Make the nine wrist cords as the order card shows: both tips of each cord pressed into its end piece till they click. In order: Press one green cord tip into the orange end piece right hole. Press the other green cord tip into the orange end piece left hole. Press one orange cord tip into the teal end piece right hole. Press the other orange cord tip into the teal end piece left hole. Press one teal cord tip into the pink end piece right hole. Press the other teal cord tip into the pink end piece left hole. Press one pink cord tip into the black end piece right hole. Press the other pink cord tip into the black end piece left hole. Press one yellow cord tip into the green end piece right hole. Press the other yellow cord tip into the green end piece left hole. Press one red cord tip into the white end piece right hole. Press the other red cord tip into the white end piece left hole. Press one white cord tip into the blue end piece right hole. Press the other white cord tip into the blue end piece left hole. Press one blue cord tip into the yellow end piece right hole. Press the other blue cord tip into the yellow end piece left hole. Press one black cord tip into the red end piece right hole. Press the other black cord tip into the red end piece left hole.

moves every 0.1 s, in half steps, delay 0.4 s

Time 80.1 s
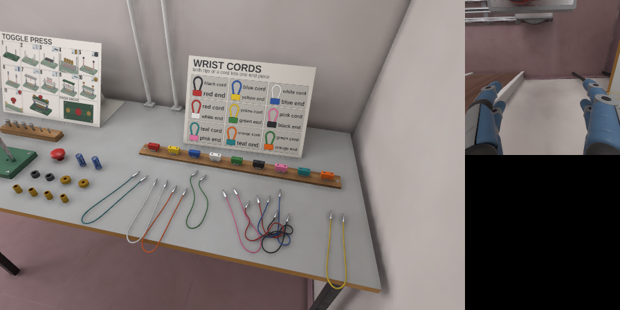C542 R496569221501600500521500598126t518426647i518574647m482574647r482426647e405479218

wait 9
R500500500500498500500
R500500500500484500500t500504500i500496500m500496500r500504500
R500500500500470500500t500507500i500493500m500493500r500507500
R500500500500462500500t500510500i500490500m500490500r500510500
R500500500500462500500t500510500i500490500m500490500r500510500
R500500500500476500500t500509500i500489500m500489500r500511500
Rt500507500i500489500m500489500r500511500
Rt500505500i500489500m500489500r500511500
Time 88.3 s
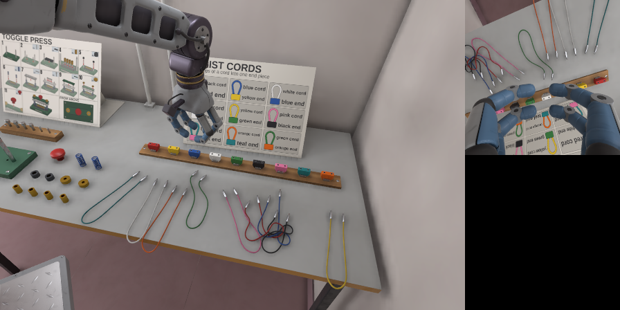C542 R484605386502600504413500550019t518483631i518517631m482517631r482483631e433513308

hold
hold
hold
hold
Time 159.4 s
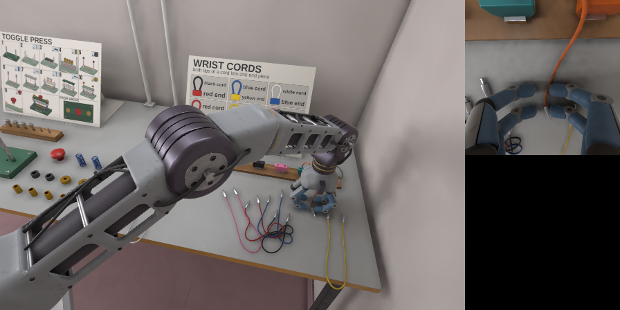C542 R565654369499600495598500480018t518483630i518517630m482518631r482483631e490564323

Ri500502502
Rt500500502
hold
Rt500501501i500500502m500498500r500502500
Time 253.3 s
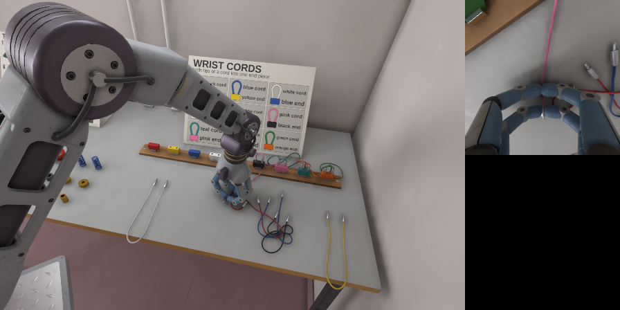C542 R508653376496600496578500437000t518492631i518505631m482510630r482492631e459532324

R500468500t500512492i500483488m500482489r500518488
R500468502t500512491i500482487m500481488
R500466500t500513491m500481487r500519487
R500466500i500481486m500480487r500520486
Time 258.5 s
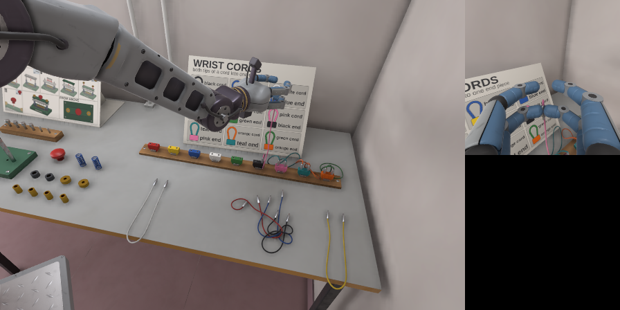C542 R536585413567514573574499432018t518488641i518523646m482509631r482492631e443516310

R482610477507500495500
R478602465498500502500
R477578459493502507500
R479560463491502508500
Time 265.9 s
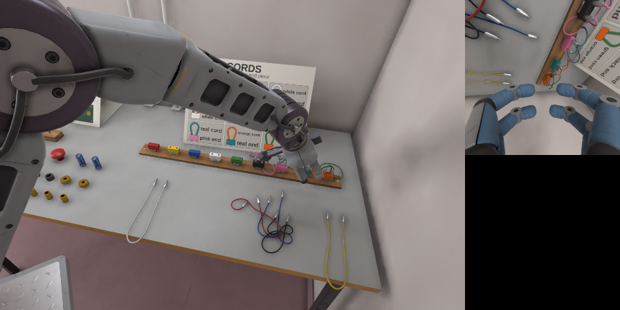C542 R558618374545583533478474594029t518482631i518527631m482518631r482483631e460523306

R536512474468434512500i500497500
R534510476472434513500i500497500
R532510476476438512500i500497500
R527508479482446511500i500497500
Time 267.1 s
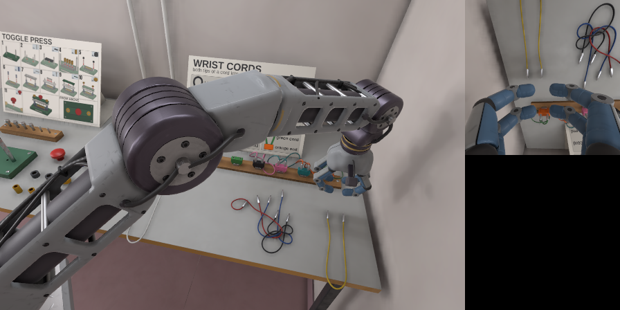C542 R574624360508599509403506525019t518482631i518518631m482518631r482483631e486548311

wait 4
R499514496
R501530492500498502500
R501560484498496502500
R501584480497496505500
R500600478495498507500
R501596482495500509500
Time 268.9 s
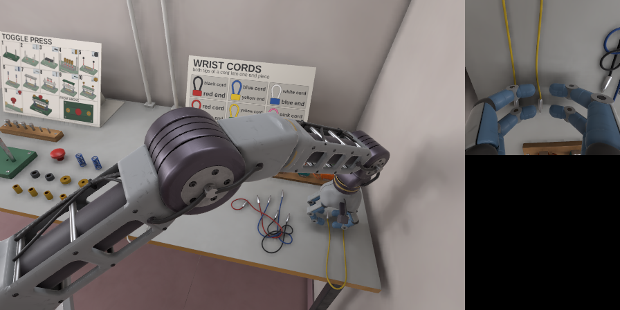C542 R574652355501600505403500523019t518482631i518518631m482518631r482483631e493559312

R480504503
R481504505
Rt500500501
hold
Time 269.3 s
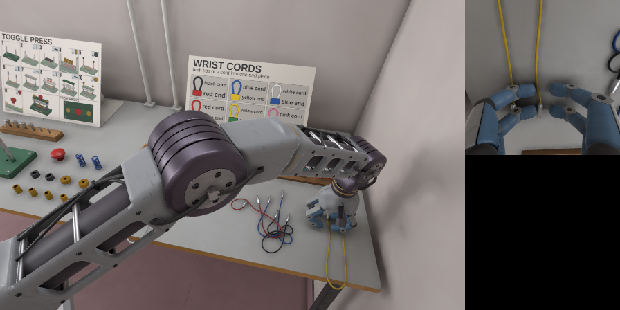C542 R574654355501600505403500523019t518482630i518517630m482518631r482483631e493560313

R504502499
R508502497t500500501i500501501
R508506497t500500501
R504508499
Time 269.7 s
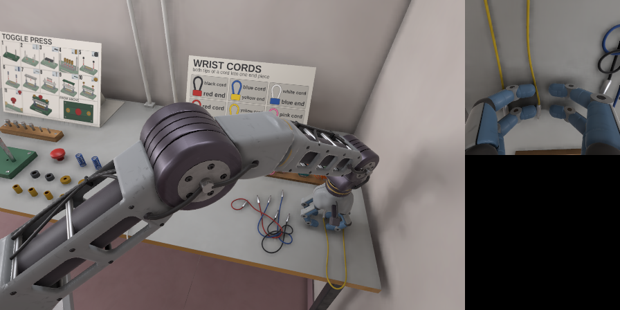C542 R570654356501600505403500523018t518483630i518517630m482518631r482483631e492557313

Rt500499501
hold
R500508500t500498501
Rt500497502
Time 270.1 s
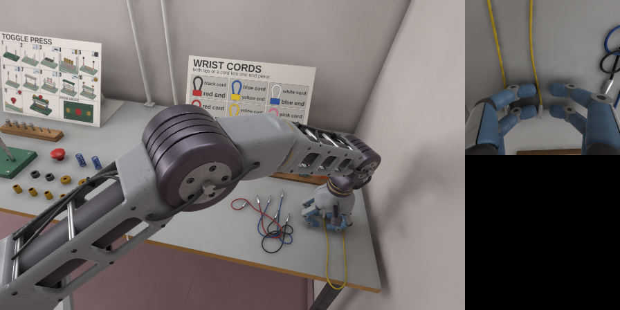C542 R571654356501600505403500523017t518484630i518517630m482518631r482483631e492558313

Ri500500502
hold
hold
Rt500501501i500498501m500497500r500503500
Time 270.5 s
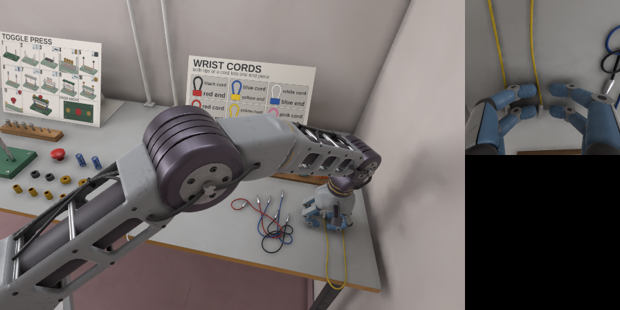C542 R571654356501600504403500523017t518484630i518518630m482518631r482483631e492558313

R502508500t500504501i500496501m500495500r500505500
hold
Ri500496501m500495500r500505500
Rt500502501i500496501m500495500r500505500
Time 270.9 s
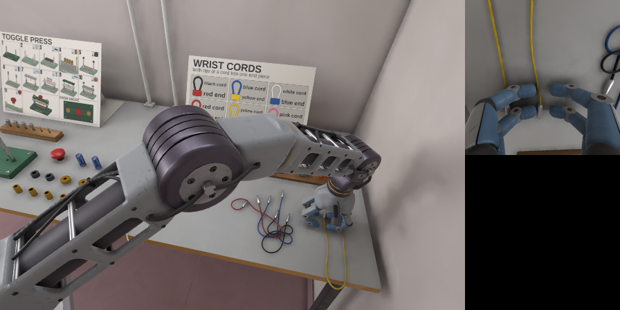C542 R571654356501600504403500523017t518484630i518517630m482518631r482483631e492558313

Rt500502501i500496501m500495500r500505500
Rt500502501i500496501m500495500r500505500
Rt500503501i500496501m500499500r500500499
Rt500503501i500496501
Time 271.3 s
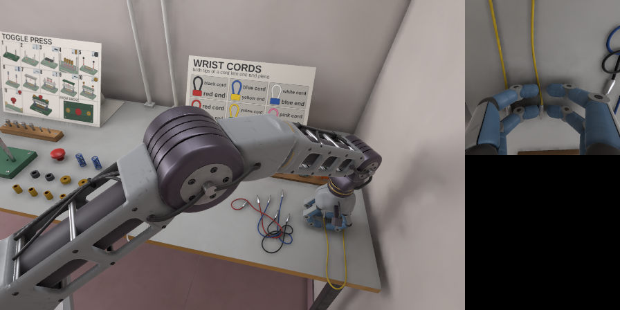C542 R572654356501600504403500523009t518488630i518513630m482513631r482487631e492558313

Rt500503500i500496500m500500499r500499499
Rt500503501i500496501
Rt500503501i500496501
hold
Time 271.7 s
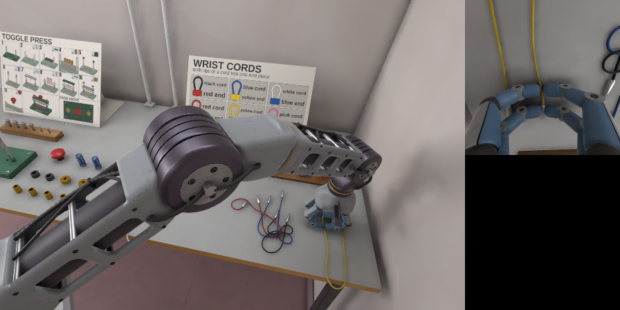C542 R572654356501600505403500523002t518490630i518509630m482510631r482490631e492558313

Rt500499500i500499500m500499500
Rt500502498i500496497m500496498r500504498
Rt500504497i500493496m500493497r500507497
Rt500503498i500494497m500495497r500505497
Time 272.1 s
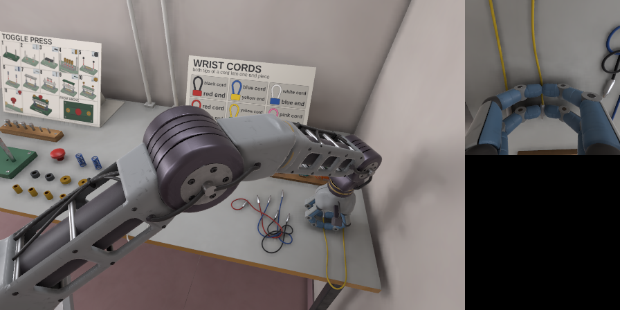C542 R572654356501600505403500523000t518493630i518506631m482510631r482489630e492558313

R500502500t500504498m500495497r500505497
R500496500i500493497m500494497r500506497
R500490500
R500488500
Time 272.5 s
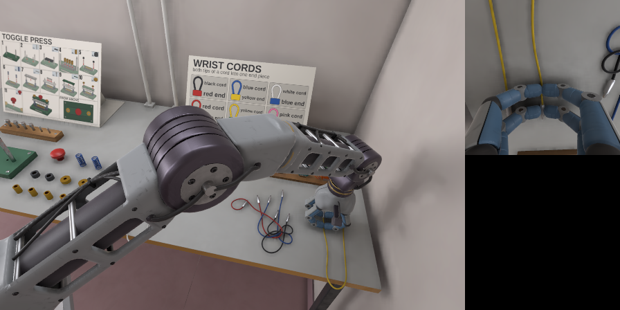C542 R572654356501600504403500523000t518493630i518506630m482509630r482490630e492558313

hold
hold
hold
R500490500t500506496i500491494m500491495r500509495
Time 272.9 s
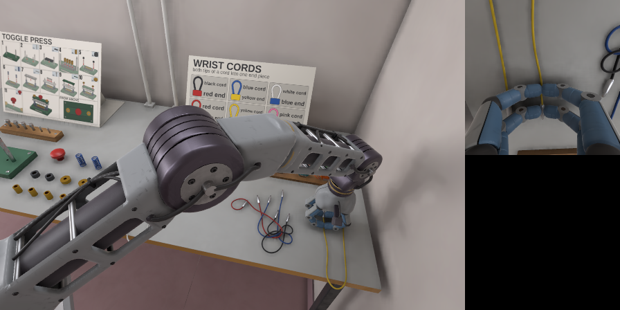C542 R572654356501600505403500523000t518492630i518506630m482509630r482490630e492558313

R500482500t500508495i500488492m500488493r500512493
R500474500t500509495i500487492
R500474500t500509494i500486491m500487492r500513492
R500468500t500509494m500486492r500514492
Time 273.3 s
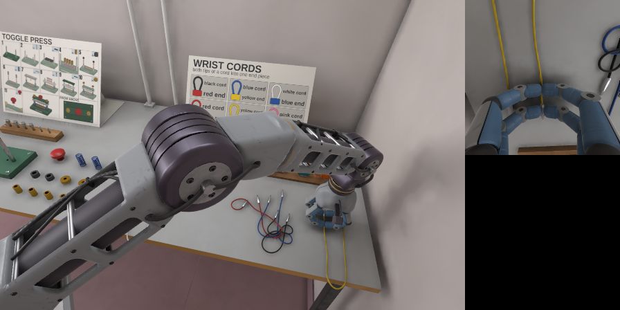C542 R572653356501600505403500523000t518492630i518506630m482509630r482490630e492557313

R500466500t500510493i500485490m500485491r500515491
R500464500i500484489m500484490r500516490
R500466500t500511492i500483488
R500466500t500512492m500483489r500517489
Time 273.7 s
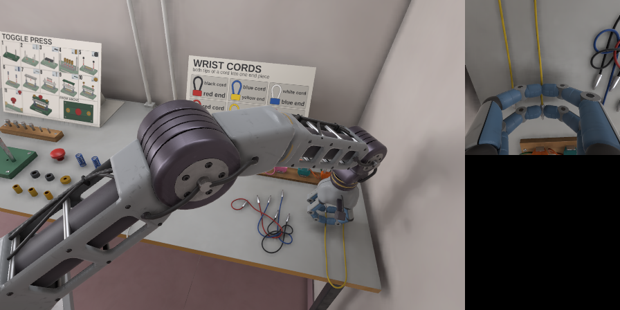C542 R572648356501600505403500523000t518493630i518506630m482508630r482490630e491556312

R500466500i500482487m500482488r500518488
R500466500t500513491i500481486m500482487r500519487
R500468500i500480486m500481487r500520487
R500470500t500514490i500480485m500480486
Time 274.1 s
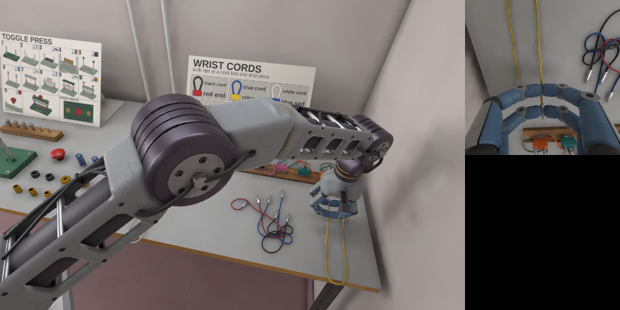C542 R572641356501600505403500523000t518493630i518505630m482508630r482490630e490553311

R500474500i500479484m500479485r500521485
R500476500t500515489i500478483r500522485
R500480500m500478484r500523484
R500484500t500516488i500477482m500477483
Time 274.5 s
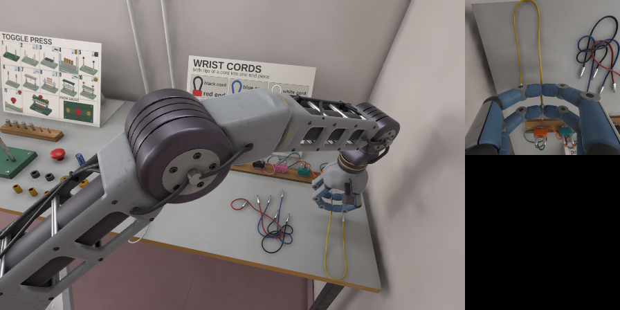C542 R572634356501600505403500523000t518493631i518505631m482508630r482490630e489551311

R500488500i500476481m500476482r500524482
Rt500516487i500475480
Rt500517487m500475481r500525481
Rt500517486i500474479m500474480r500526480
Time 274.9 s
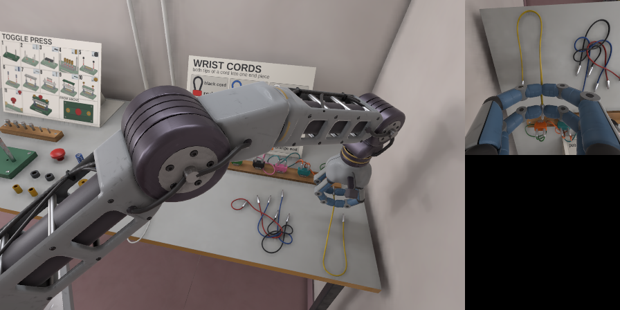C542 R572629356501600505403500523000t519494631i518505631m482508630r482491630e488550311

Rt500518486i500474478
Rt500518485i500473477m500473479r500527479
Rt500508507i500503506
Rt500496509i500508507
Ri500508506m500473478
Rt500492504i500509505
Ri500507505
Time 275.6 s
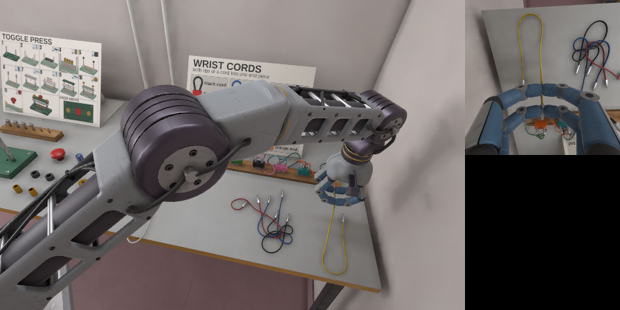C542 R572628356501600505403500523000t519494631i518505631m482508631r482490631e488550311

Ri500506504
Ri500505504
hold
hold
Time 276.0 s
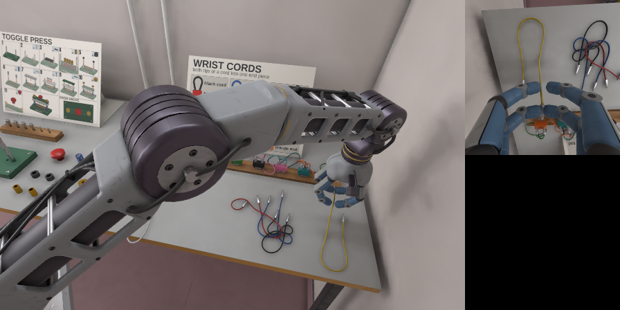C542 R572628356501600505403500523009t518490640i518515639m482508631r482490631e488550311

hold
hold
R502472487504514497500
R503442471505530493500
R506410450510558488500
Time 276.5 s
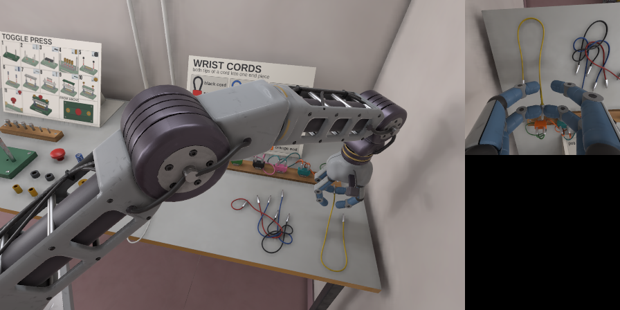C542 R572628356501600505403500523016t518489641i518521644m482508631r482490631e488550311

R504400440514580487500
R501374433522592484500
R497362438525594481500
R496358454531590480500
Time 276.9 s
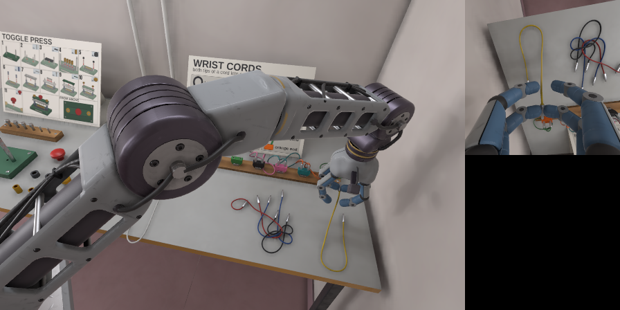C542 R572620352505600507407502536016t518489641i518521644m482508631r482490631e486546308

R498366478535586482500
R509376507540580483500
R522388531544576484500
R530408546549572488500
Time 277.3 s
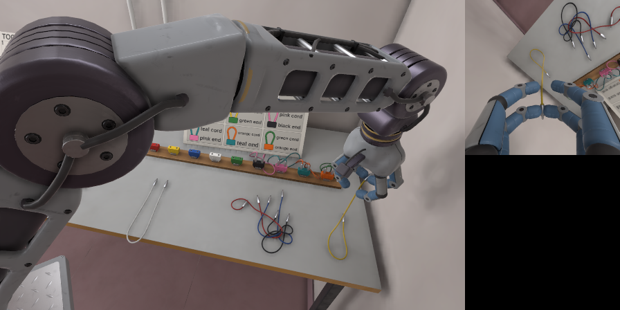C542 R573595339523596514447500585016t518489641i518521644m482508631r482490631e473528297

R531420551553568491500
R529436550556566496500
R526446544557564500500
R521452537560562504500
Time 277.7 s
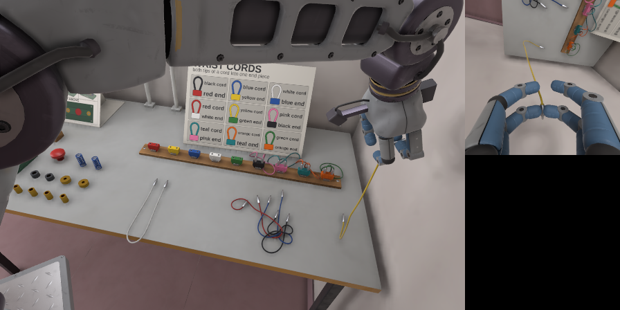C542 R576570342544587522498476597016t518489641i518521644m482508631r482490631e461519292

R515456528560560506500
R509454517562560508500
R504454510565560511500
R492454503567558513500
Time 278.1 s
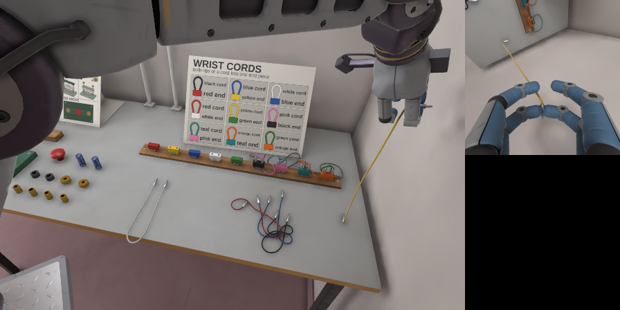C542 R582557352558576530538442572016t518489641i518521644m482508631r482490631e460519294

R479458497565554515500
R464468494566552517500
R454478492567550521500
R441484490567548523500
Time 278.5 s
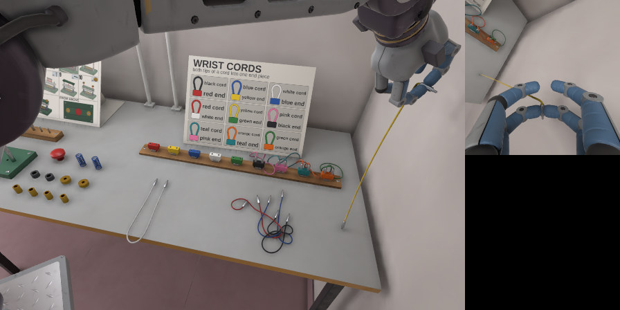C542 R584547355567565535562425520016t518489641i518521644m482508631r482490631e457517294

R431486487565546525500
R416492484566544527500
R406498482566542529500
R391500480560538528500
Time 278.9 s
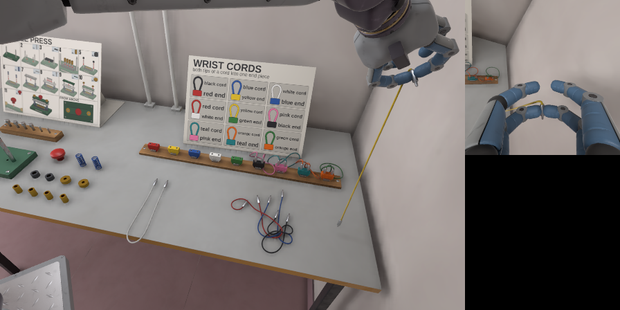C542 R576541354573557539569438463016t518489641i518521644m482508631r482490631e447512290

R381500478551530526500
R366500476538518518500
R358500474524506512500
R351500473511496504500
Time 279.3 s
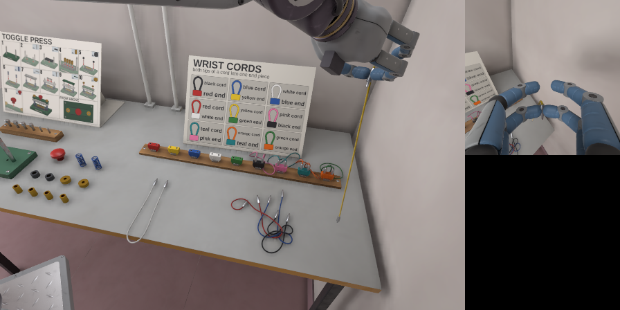C542 R559540351575552542559478423016t518489641i518521644m482508631r482490631e431506282

R355500472504492501500
R362500475502488498500
R372500477502486498500
R387500479501486496500
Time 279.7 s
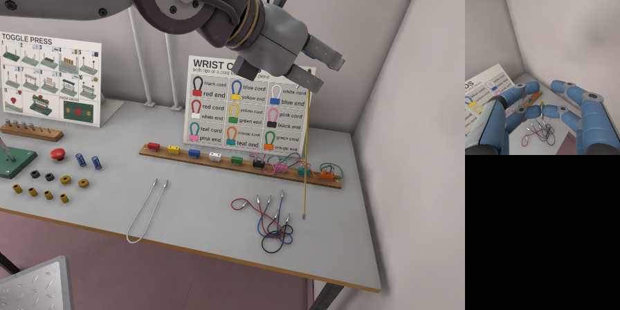C542 R531540346574549547552504414016t518489641i518521644m482508631r482490631e407503271

R397500481503488495500
R412500485503488495500
R423500487504490497500
R435500489502490498500
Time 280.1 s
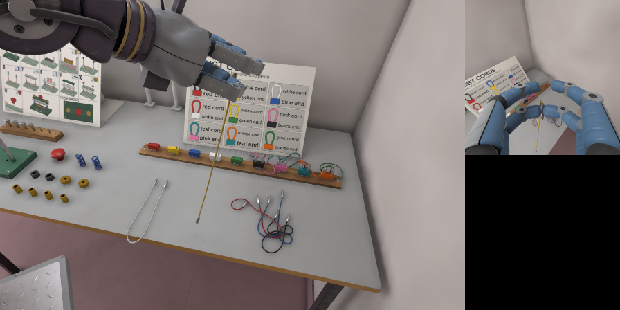C542 R504540341571546553558505419016t518489641i518521644m482508631r482490631e385507255

R446498491501492496500
R461500495502492498500
R471500495
R485500496502498500500
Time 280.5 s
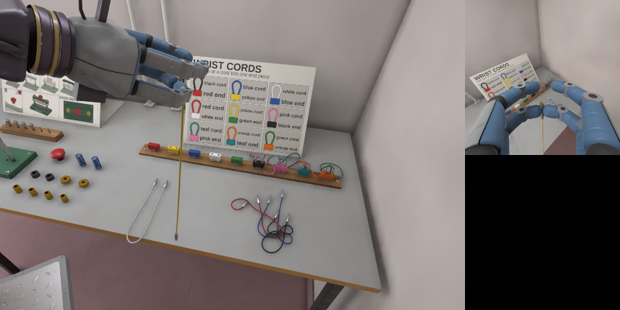C542 R487540338568543559564505423016t518489641i518521644m482508631r482490631e372514242

R494500499
hold
hold
hold
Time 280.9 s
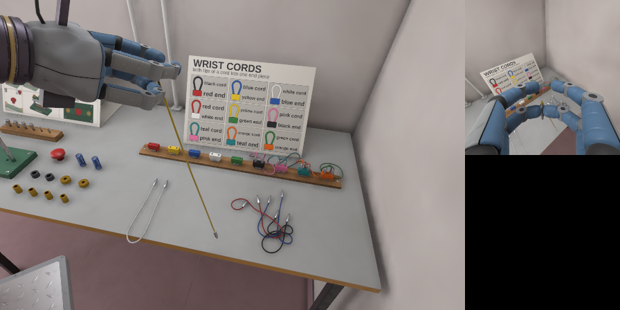C542 R479540336567541563567504426016t518489641i518521644m482508631r482490631e367519235

hold
hold
R503512504502500500500
R505528507504500497500
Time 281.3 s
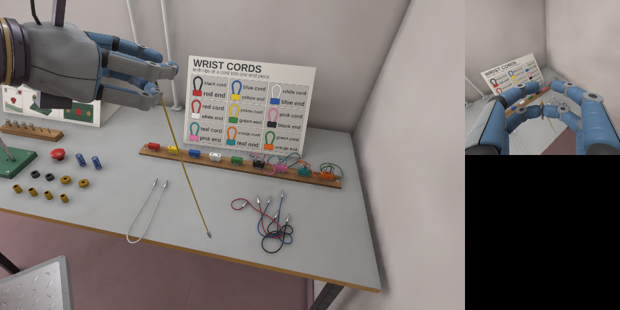C542 R479540336567540563567504426016t518489641i518521644m482508631r482490631e366519234

R511554518505500495500
R518572531507498493500
R534580555509496492500
R546572577509496490500
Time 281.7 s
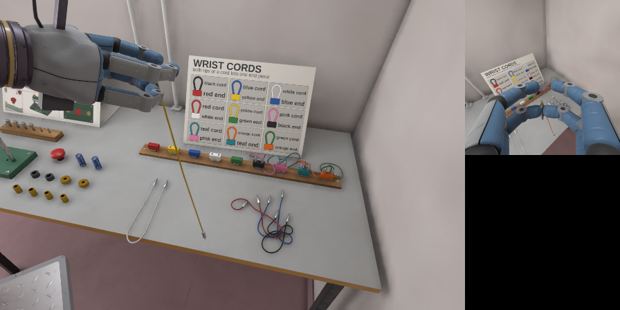C542 R479541337567539563567505426016t518489641i518521644m482508631r482490631e366519234

R557562594507494493500
R560548599507496493500
R561540605509496492500
R563536605512496488500
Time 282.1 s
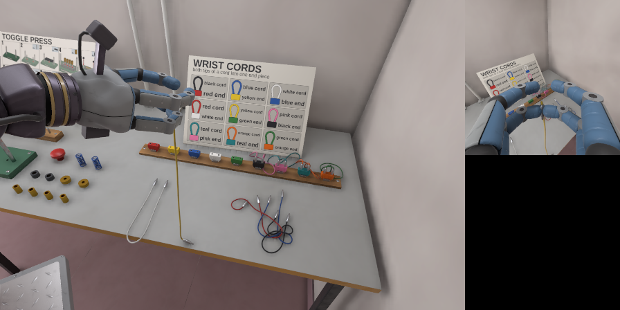C542 R484555345568533566568505427016t518489641i518521644m482508631r482491631e373515238

R563534605514496485500
R563532605517498483500
R563532607519500481500
R563534607519500481500
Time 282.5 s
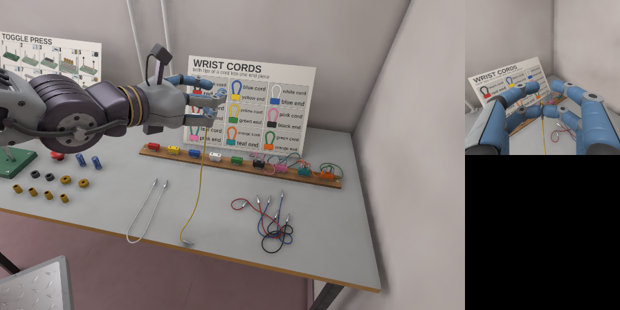C542 R496564365567526569571505429016t518489641i518521644m482508631r482491631e395505257

R563534607521500478500
R563534605525500478500
R562544601524500476500
R556558590523500478500
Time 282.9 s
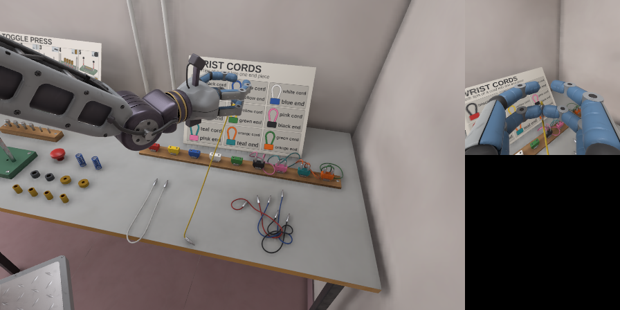C542 R509570387569510572572505431016t518489641i518521644m482508631r482491631e417504282

R534588557515502483500
R512612522509502490500
R500624502499502496500
R500628498492502503500
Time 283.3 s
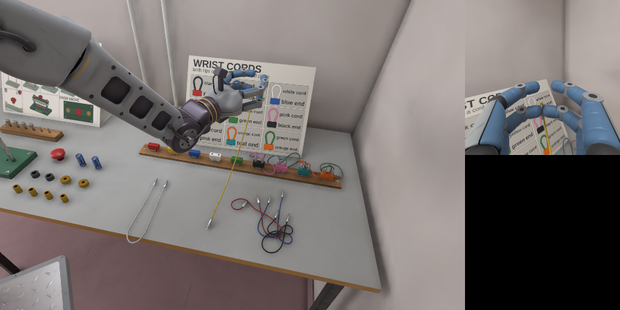C542 R522578408569488572573504431016t518489641i518521644m482508631r482491631e437514309

R495624497487500508500
R489620494486498511500
R471600487484498511500
R458576481484496511500
